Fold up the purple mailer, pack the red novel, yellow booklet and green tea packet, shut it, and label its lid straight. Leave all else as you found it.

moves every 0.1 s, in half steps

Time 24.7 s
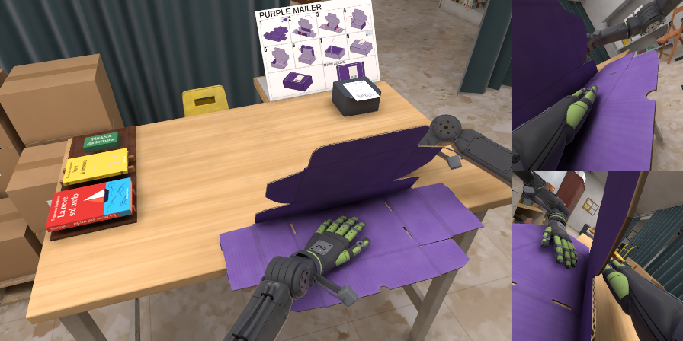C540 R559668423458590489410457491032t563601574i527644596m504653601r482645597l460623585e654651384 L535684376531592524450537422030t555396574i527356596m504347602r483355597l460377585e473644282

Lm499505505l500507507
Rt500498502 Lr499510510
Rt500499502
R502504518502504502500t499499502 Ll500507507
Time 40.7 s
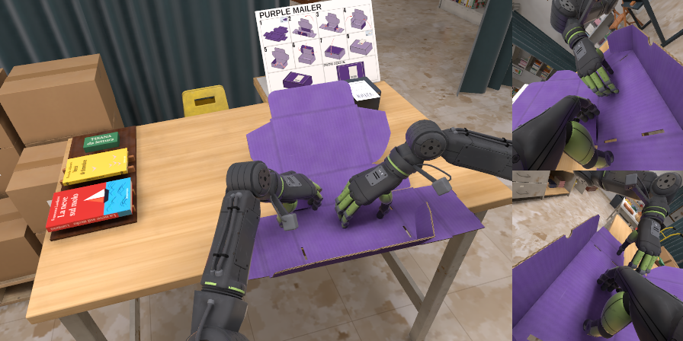C540 R553667397499600507402500479067t514508624i519594625m504586625r487592622l472593608e647636387 L513663397500598521416512447070t515496624i521411625m504411625r488411621l473409608e478644311

Rt501501501m500503501 L466484481479520488500r500499501
Rt502499501m500503501 L444470468466524481500
Rt502499501i502495501 L434460465460502480500
Rt502498501i502496501m500504501 L441448470462484486500
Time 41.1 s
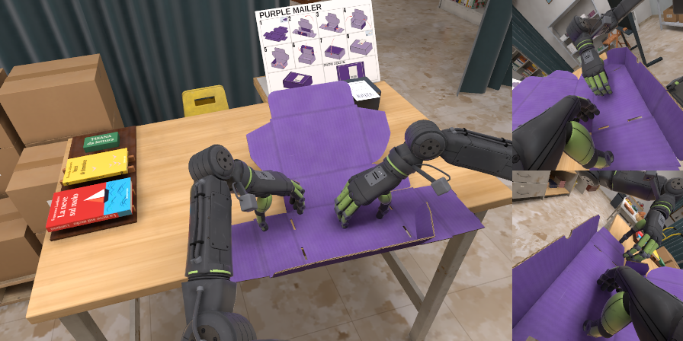C540 R552667397499600507402501479068t514507624i519593625m504586625r487592622l472593608e647635387 L501656389515599497414511450070t515496624i521411625m504411625r488410622l473409608e479640315

Rt502498500 L468426479475484493500
Ri502497501 L498422496488498497500r500500499
Rt501498500 L520448522498524500500
Rm500504500 L533482545504546504500
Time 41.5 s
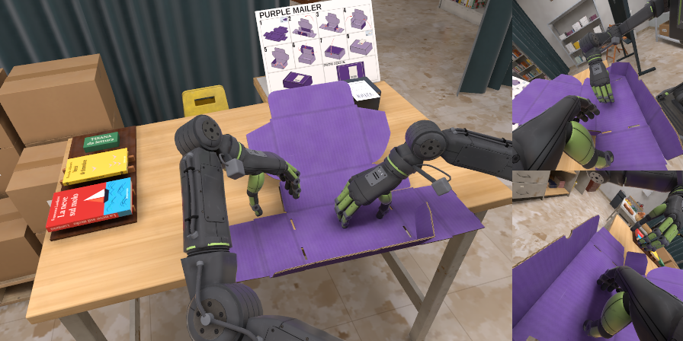C540 R552667397499600507402500479068t513507624i519593625m504587625r487592622l472593608e647636387 L502643390516598489411510455070t515496624i521411625m504411625r488410621l473409608e482632322

Rt502497500 L540500558508558503500e562460588
Re504522498 L536506553508552501500e558452574
Re506512499 L519502530504528502500
L505500510
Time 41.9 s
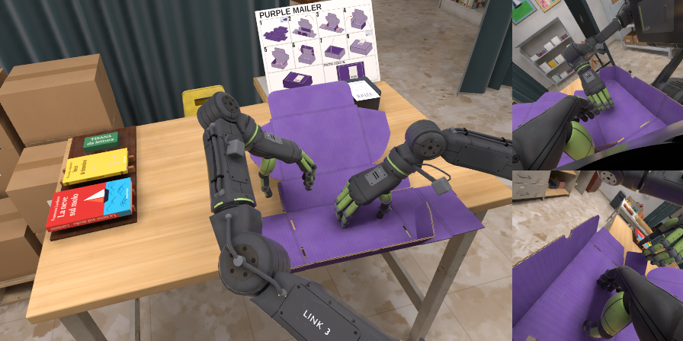C540 R552667397499600506402500479070t514507624i519593625m504589625r487592622l472593608e647635387 L507644399512599489402510483070t515496624i521411625m504411625r488410621l473409608e493624337

hold
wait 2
Rt501497501
L502502504
L501504506
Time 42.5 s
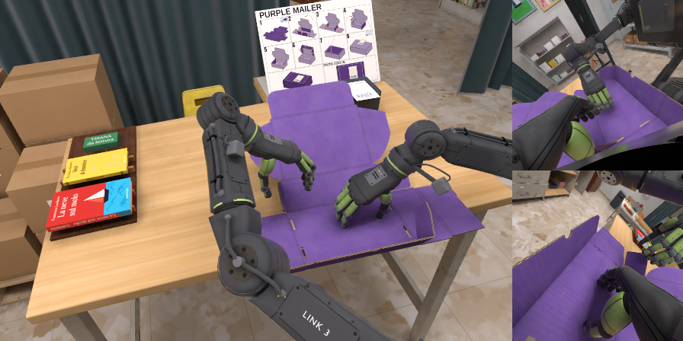C540 R552667397499600507402500479070t514507624i519593625m504590625r487592622l472593608e647635387 L507644399512599490402510483070t515496624i521411625m504411625r488410621l473409608e493624337

hold
hold
hold
L501514510502506496500t500494500i500506500m500505500r500506500l500504501
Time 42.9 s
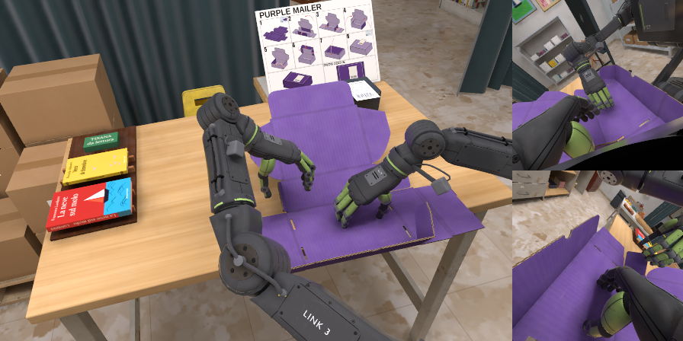C540 R552667397499600507402500479070t514507624i519593625m504590625r487592622l472593608e647635387 L507645399512599490402510483070t515496624i521411625m504411625r488410621l473409608e493624338

L498528516501512490500
L498538520499516488500t500494500i500506500m500505500r500506500l500505500
L498538518499514488500t500495500i500505500m500505500r500505500l500504500
L499536514501508492500t500495500i500505500m500505500r500505500l500504500
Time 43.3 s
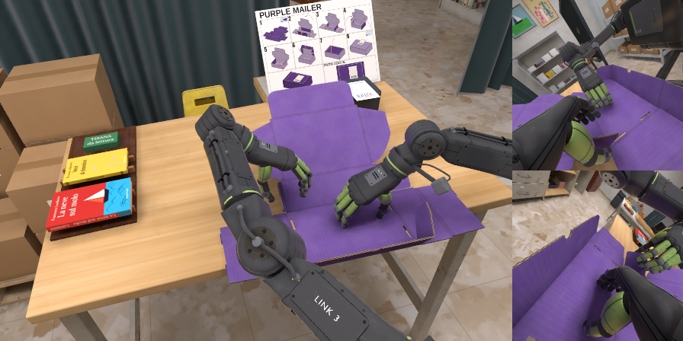C540 R552667397499600507402500479070t514507624i519593625m504590625r487592622l472593608e647635387 L506653402519597488402519493055t515488624i521419625m504418625r488418621l473416609e499624344

L499532506502504498500t500495500i500505500m500505500r500505500l500505500
L500522502500502500500t500496500i500505500m500505500r500505500
Lt500496500i500505500m500505500r500505500l500504500
L502500502t500496500i500505500m500505500r500505500l500504500
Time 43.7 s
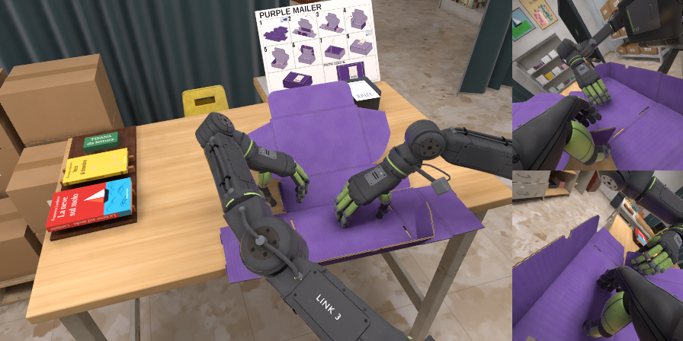C540 R552667397499600507402500479070t514507624i519593625m504590625r487592622l472593608e647635387 L506656402520597489402519494043t515483624i521425625m504424625r488424621l473421609e500625345

Lt500496500i500505500m500505500r500505500l500504500
Lt500496500i500505500m500505500r500504500l500504500
Lt500496500i500505500m500505500r500504500l500504500
Lt500496500i500505500m500505500r500504500l500504500
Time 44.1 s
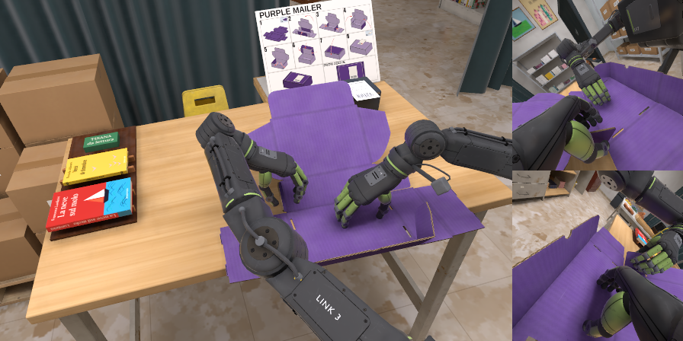C540 R552667397499600507402500479070t514507624i519593625m504590625r487592622l472593608e647635387 L506656402520597489402519494032t515478624i521432625m504430625r488430621l473426609e500625344

Lt500496500i500505500m500505500r500504500l500504500
Lt500496500i500505500m500505500r500504500l500505500
Lt500496500i500505500m500505500r500504500l500505500
Lt500496500i500505500m500505500r500504500l500505500
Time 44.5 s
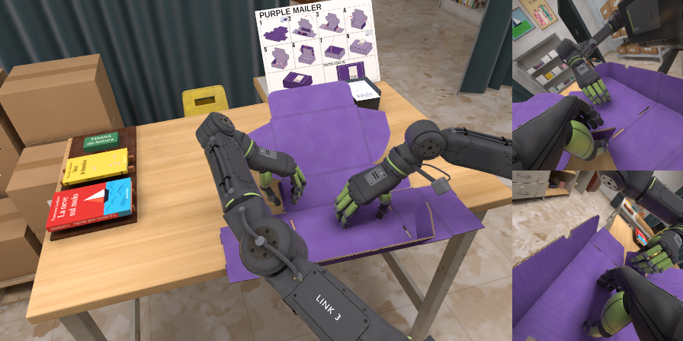C540 R552667397499600507402500479070t514507624i519593625m504590625r487592622l472593608e647635387 L506656402520597489402519494021t515474624i521438625m504437625r488435621l473432609e500625344

Lt500496500i500505500m500505500r500504500l500505500
Lt500496500i500505500m500505500r500504500l500505500
Lt500496500i500505500m500505500r500504500l500505500
Lt500496500i500505500m500505500r500504500l500505500
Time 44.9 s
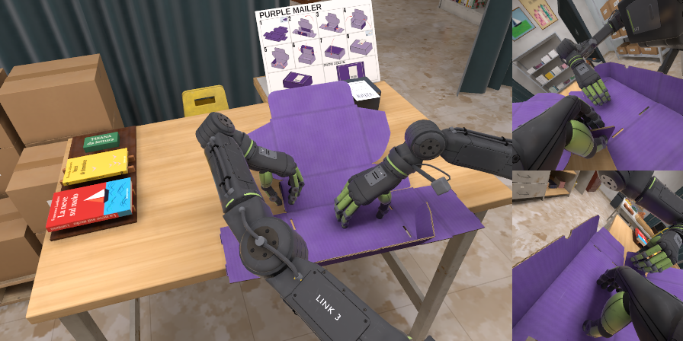C540 R552667397499600507402500479070t514507624i519593625m504590625r487592622l472593608e647635387 L506656402520597489402519494011t515469624i521444626m504443625r488440621l472439609e500625344

Lt500496500i500505500m500505500r500504500l500505500
Lt500495500i500505500m500505500r500504500l500505500
Lt500495500m500504500r500504500l500505500
L508502495501496508500t500495500m500503500r500504500l500505500
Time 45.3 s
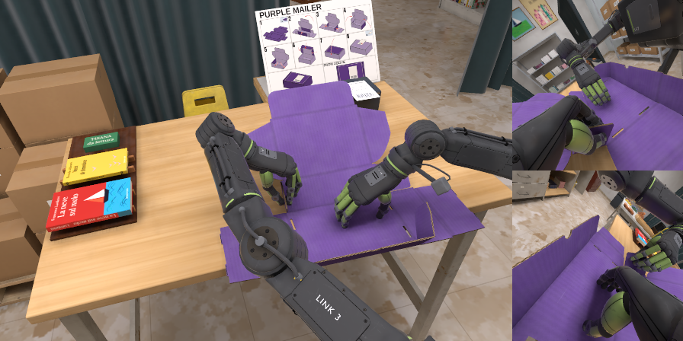C540 R552667397499600507402500479070t514507624i519593625m504590625r487592622l472593608e647635387 L506656402519598489402518494001t515465625i521448626m504449625r488445621l472445609e500625344

L515504488504490518500t500495498i499504498m500501499r500509500l500507500e444524448
L520506484506488521500t501484494i499511496m500503498e442518444
L524510481506482521500t503474488i498516493m500506496
L528514479510476523500t504472486i498518491m500507496r501504498
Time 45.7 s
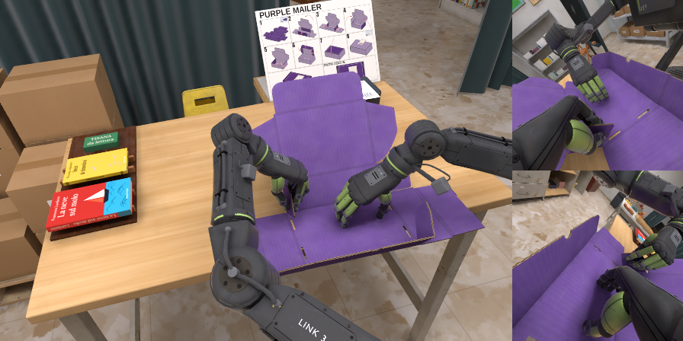C540 R552667397499600507402500479070t514507624i519593625m504590625r487592622l472593608e647635387 L510658399504600495402503483000t516463624i525450626m504451624r487452622l472451609e489629334

L528518479512470521500t503470486i496519491m501507497r501504498
L530520479512468519500
L528524481514466515500t503471487r500502499
L527528485515464510500i498520490
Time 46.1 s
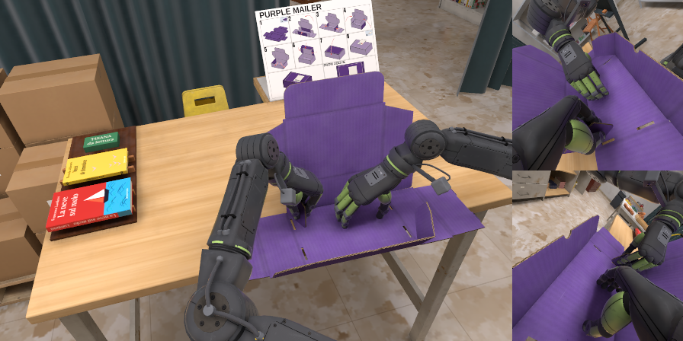C540 R552667397499600506402500479070t514506624i520593625m504590625r487592622l472593608e647635387 L515663396490599505409493460000t514462623i520449626m505451624r488453621l472451609e481632321

L525530487515464505500
L523532490514466501500
L519540490508476499500t507470486i498519491l497499500
L514548495t509470486r501503499l494498501
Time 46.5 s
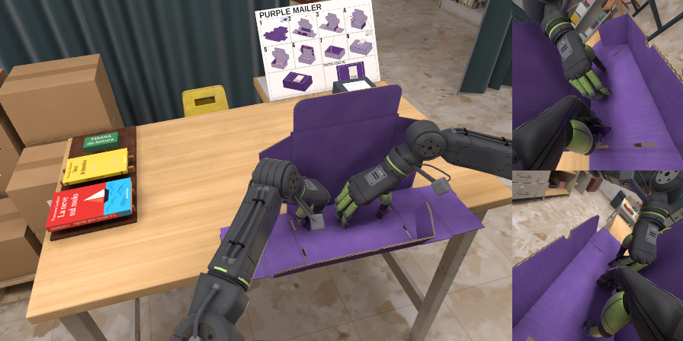C540 R552667397499600507402500479070t513506624i519593625m504590625r487592622l472593608e647635387 L517666395486598514419497441000t511463624i521451625m505451624r487452621l473451609e476635311

L510546495494500499500t508470486i498517492l498500500
L506536497
hold
hold
R509518507
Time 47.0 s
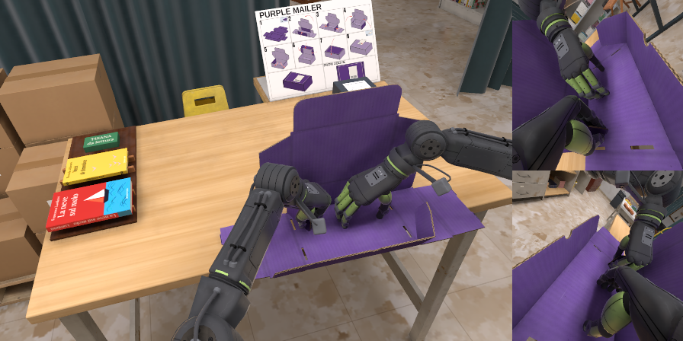C540 R552667397499600507402501479070t513507625i519593625m504590625r487592622l472593608e647635387 L518668394487598514419498441000t510464624i521452625m505452624r488453621l472451609e476635310

R515498512
R552490521498502498500
R593486528500506498500
R614488530500508500500t500499500
